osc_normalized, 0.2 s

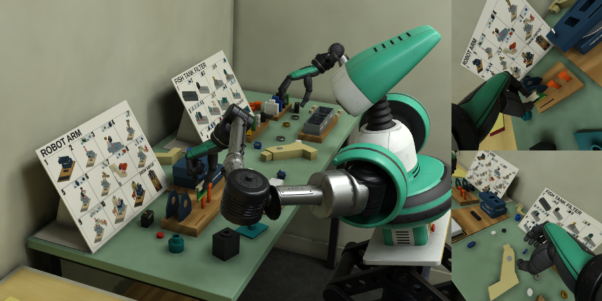R 448 -414 199, 6 30 -95, 93 34 17, 44, tips 15 17 124, 21 77 125, 4 77 125, -13 77 122, -27 79 109. L 526 152 135, -4 20 -98, -100 1 5, 1, tips 15 -35 125, 16 -58 126, 6 -44 67, -10 -40 59, -21 -40 53. Base. Camera -121 1502 910, 36 -84 -41, -92 -40 2

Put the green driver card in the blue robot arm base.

[0.000, 0.000, 0.000, 0.000, 0.000, 0.000, 0.07, 0.000, 0.000, 0.000, 0.000, 0.000, 0.000, 0.000, 0.000, 0.000, 0.000, 0.000, 0.000, 0.000, 0.000, 0.000, -0.001, -0.246, 0.097, 0.002, -0.007, 0.001, 0.99, 0.000, 0.000, 0.000, 0.000, 0.000, 0.000, 0.000, 0.000, 0.000, 0.000, 0.000, 0.000, 0.000, 0.000, 0.000, 0.000, 0.000, 0.000]
